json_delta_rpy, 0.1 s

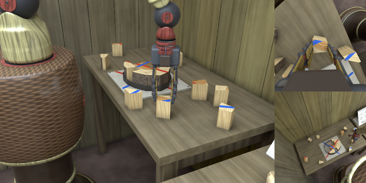R 486 -125 78, 0 0 -100, -96 28 0, 47. Base. Camera 258 -904 497, 15 88 -44, 98 -17 -1

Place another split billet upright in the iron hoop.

{"arm": {"position": {"x": 0.3, "y": -0.1, "z": 9.8}, "rotation": {"roll": 0.0, "pitch": 0.2, "yaw": 0.0}, "grip": 0.32}}
